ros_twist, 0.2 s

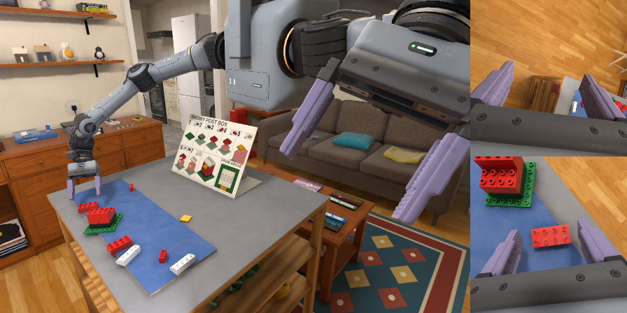R 567 -350 68, 13 63 -77, 98 -20 0, 79. L 325 531 451, 59 -3 -80, 38 -87 32, 94. Base. Camera 508 658 551, -46 -80 -38, -86 51 -2

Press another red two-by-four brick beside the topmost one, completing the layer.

right_twist: {linear: {x: 0.006, y: 0.023, z: -0.107}, angular: {x: 0.00, y: -0.01, z: -0.07}}
right_gripper: {position: 0.079}
left_twist: {linear: {x: 0.000, y: 0.000, z: 0.000}, angular: {x: 0.00, y: 0.00, z: 0.00}}
left_gripper: {position: 0.094}
cmd_vel: {linear: {x: 0.000, y: 0.000}, angular: {z: 0.00}}
